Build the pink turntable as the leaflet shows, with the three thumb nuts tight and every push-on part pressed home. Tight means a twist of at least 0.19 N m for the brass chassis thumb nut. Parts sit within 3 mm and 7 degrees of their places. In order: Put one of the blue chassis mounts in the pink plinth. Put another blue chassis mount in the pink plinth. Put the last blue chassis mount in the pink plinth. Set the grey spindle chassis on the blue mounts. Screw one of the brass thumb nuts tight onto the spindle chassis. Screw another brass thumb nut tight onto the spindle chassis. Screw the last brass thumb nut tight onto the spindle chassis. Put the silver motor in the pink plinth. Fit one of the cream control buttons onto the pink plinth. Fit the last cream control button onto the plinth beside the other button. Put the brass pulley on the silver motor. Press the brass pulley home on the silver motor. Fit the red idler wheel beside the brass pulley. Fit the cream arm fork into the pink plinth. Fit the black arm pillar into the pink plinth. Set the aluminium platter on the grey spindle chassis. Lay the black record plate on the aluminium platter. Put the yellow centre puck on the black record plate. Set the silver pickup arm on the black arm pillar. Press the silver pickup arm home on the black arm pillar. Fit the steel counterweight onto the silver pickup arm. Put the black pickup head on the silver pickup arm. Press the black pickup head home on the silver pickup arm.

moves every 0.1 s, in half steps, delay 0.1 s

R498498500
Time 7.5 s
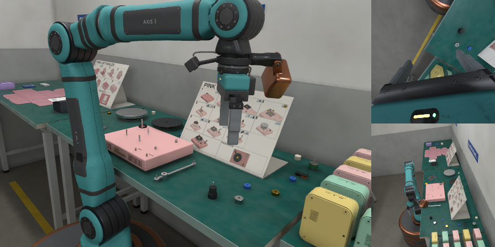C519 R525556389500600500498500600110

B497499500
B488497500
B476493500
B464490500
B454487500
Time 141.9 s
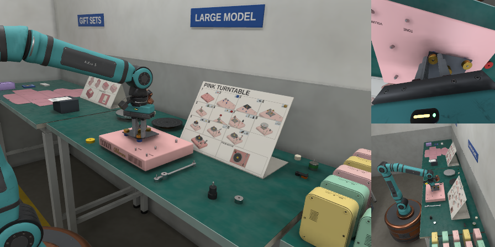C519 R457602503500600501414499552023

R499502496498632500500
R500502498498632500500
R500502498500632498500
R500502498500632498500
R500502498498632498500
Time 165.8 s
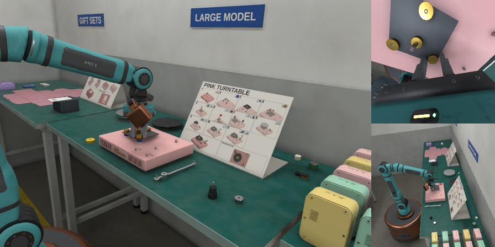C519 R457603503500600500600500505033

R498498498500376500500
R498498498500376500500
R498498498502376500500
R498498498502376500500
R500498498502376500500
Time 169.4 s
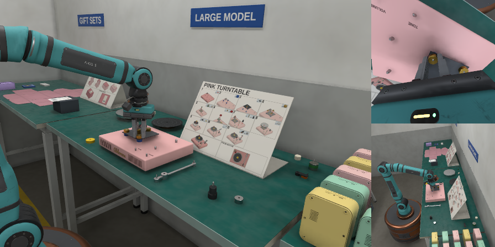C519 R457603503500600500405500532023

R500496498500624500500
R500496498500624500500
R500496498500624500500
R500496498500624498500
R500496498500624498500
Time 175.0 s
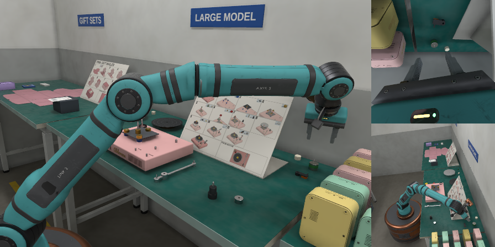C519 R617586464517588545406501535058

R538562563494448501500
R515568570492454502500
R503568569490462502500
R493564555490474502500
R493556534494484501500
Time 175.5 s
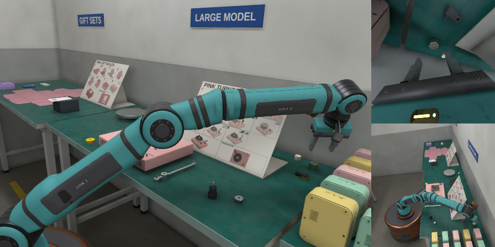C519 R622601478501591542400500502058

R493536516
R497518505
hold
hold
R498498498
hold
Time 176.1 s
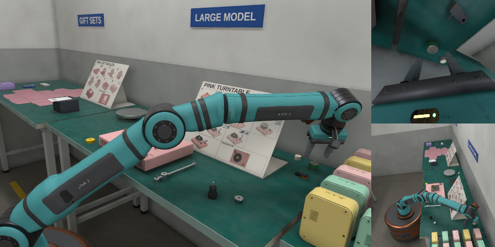C519 R622606480500591541400500499058

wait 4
R498506500
R496516501
R496534501498500500500
R496544501
R496544501
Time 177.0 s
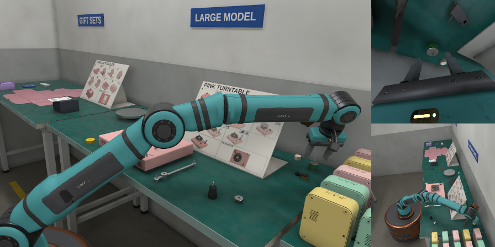C519 R622611481499591541400500499058

R496534501
R498518498
hold
hold
R498496498500500498460
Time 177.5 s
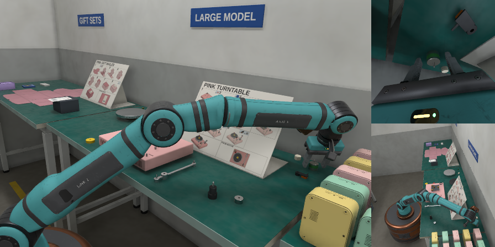C519 R622617481499591540400500499058

R498496498500500498460
R498496500500500500460
R498498500500500500469
hold
hold
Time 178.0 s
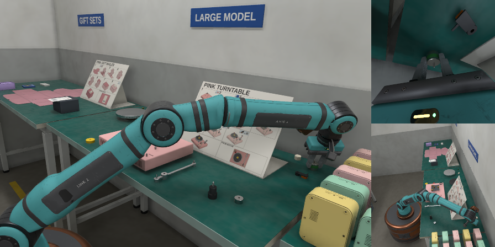C519 R622617481500592540400500499031

R498484498
R497468497502502500500
R499442486504506499500
R500424473508512500500
R501412457512516499500
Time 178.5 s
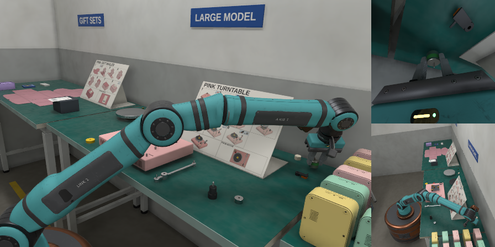C519 R622611480501591541400500501031

R499412449516518499500
R492414444516516499500
R482416445516516499500
R465420452512512499500
R446420459510510498500
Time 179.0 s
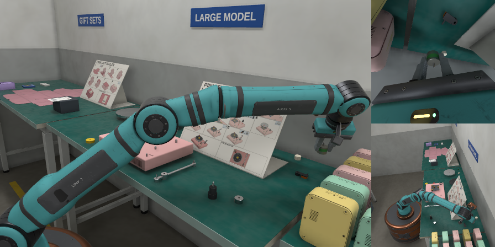C519 R620592468507586551401500514031

R422424470508508498500
R401426478
R381428489502504500500
R365434503
R356444517
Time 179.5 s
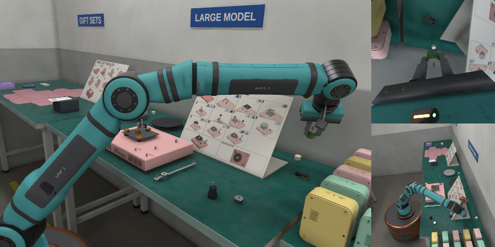C519 R603578463511583555402500519031

R353454530498498500500
R354464542496498501500
R356470552496496501500
R358476562496496501500
R359480567496494501500
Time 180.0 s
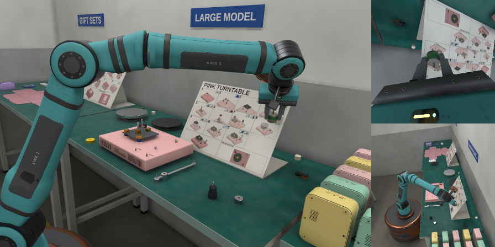C519 R568567472511584553402501518031

R362486571494494501500
R362488573495494503500
R365492576497494503500
R366494580496494501500
R366496582496494501500
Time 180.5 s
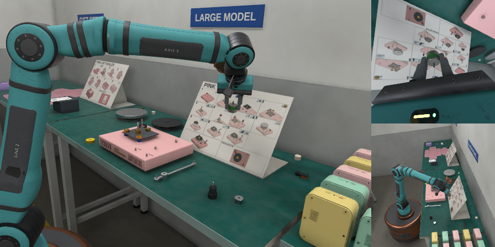C519 R537565489508586550401500514031

R366498582496494501500
R368500582496492501500
R371502583496492501500
R371504585496492501500
R369508586496494501500
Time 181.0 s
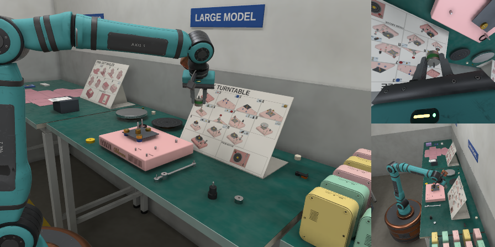C519 R508566509505588547400501509031

R371512585496494501500
R371514585496494501500
R373520585496494501500
R373524585496494501500
R375536584497494503500
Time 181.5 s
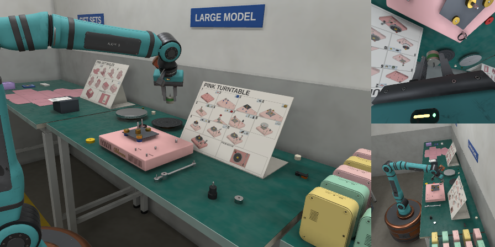C519 R480570529503590543400501505031

R381544581497492503500
R393560574496494501500
R409572563498494500500
R437584540
R466590522
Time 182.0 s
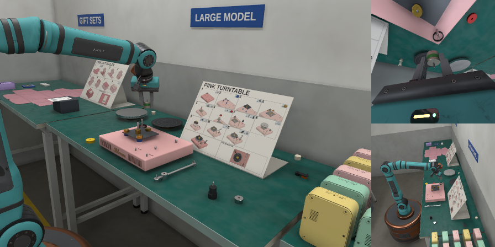C519 R456583546501592540400501500031

R487580507
R496562501
R500540498
R500526498
R500514498
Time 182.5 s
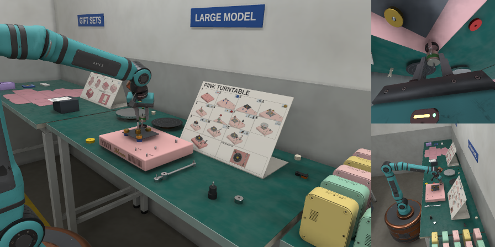C519 R453599548500591541400500499031

hold
hold
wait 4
R498502498
R498508498
R498512498
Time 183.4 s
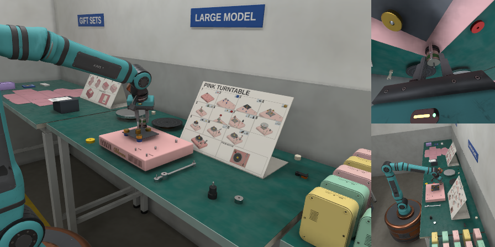C519 R453601548500591541400500499031

R498510498
hold
R500500498
hold
hold
hold
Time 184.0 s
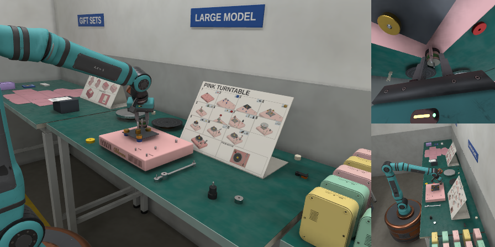C519 R453603548500591541400500499031

R498504498
R498510498
R498510498
R498506498500500500513
hold
hold
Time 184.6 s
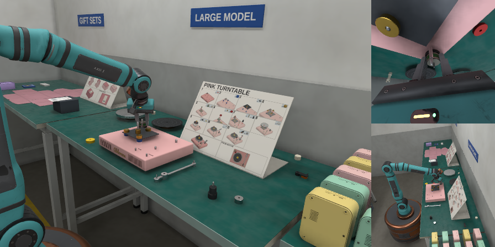C519 R453604548500591541400500500042

hold
R499494496
R499484496
R500468498
R498444500
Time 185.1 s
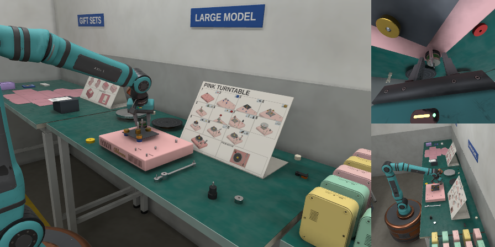C519 R453603548500591541400500499044

R497428507498496498506
R497436525495488497500
R497460552492478493500
R496492587489462488500
R494510616486450485500
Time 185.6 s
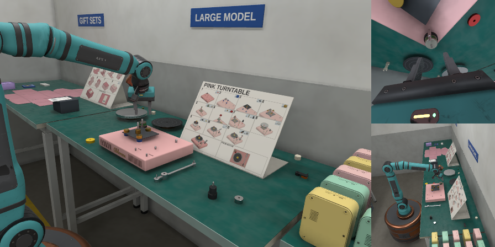C519 R453592556499593537401504487050

R492522635482442483500
R495526644482438481500
R493526647482436481500
R495526646482436481500
R495524646482436481500
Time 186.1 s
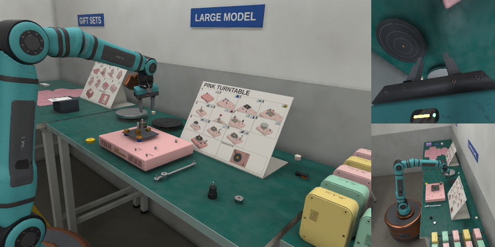C519 R453598588498598521420511442050

R497524646481436480500
R497524648481436480500
R497524648481436480500
R497524648482436481500
R497524646484438481500
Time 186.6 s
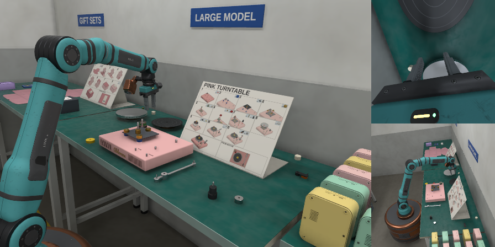C519 R453604622506600506460508409050

R499522635484442483500
R500520621486448483500
R499518590489462488500
R498518558494474491500
R500512527
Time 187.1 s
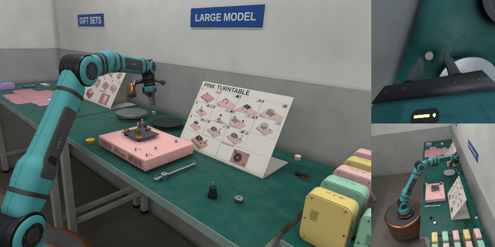C519 R454610647516599499496500400050

R500506508
R498500500
hold
hold
hold
hold
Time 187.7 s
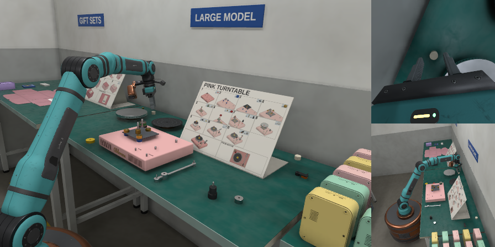C519 R454611649517599500498500400050

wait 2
R498508498
R497522497
R497538497
R497540497
R498530498
R498514498
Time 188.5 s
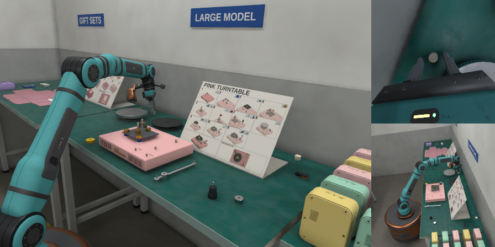C519 R453617648517599500498500400050

hold
hold
R500496498
R500496498500500500460
R500496498500500500460
R498496498500500500460
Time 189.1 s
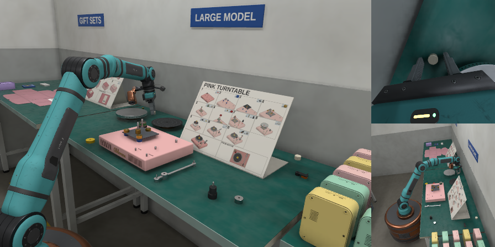C519 R453619648517599500498500400039

R498496498500500500472
hold
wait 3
R500486498
R499470496
R501442487
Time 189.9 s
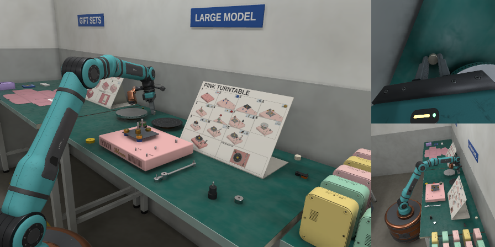C519 R453618648517599500498500400023

R506422472500502500500
R518422441500508500500
R528438410500512498500
R536460382500516498500
R540476364500518500500
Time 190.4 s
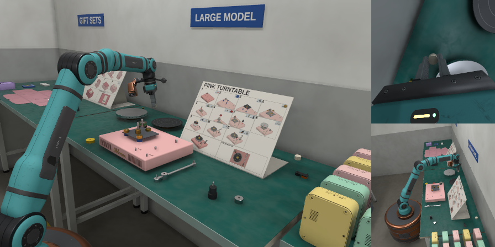C519 R457604637517599499493500400023

R544486355500520500500
R544488353500518500500
R542488352500518500500
R540488352498520500500
R535488351498520500500
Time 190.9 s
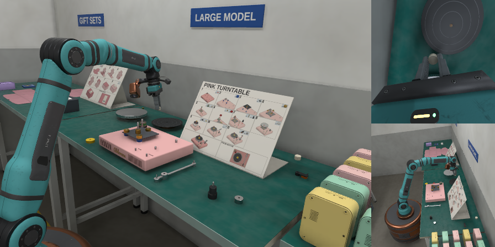C519 R466601605517599497479501402023

R531488350498520500500
R524488347500520498500
R520486346500520498500
R512486348498520500500
R508486349498522500500
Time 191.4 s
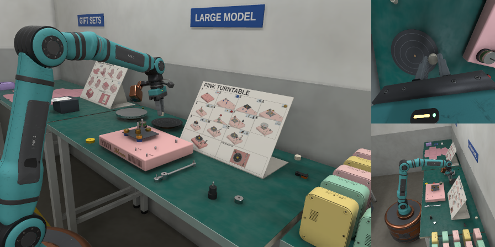C519 R472599571516599495464501407023

R500488349498522500500
R493488346500522498500
R487488345500520500500
R481486347500522500500
R476488350498522500500
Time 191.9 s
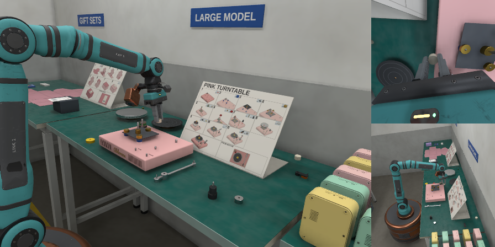C519 R471597536515599492449501414023

R469488349498522500500
R465488350498520500500
R463486350498520500500
R462486355498520500500
R462488361498520500500
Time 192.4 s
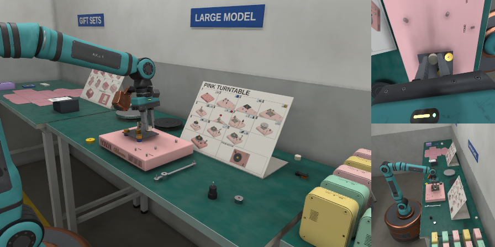C519 R464595503513599490436500423023

R465494379498518498500
R473502404500514498500
R485516440
R491528469498504500500
R496530489498502500500
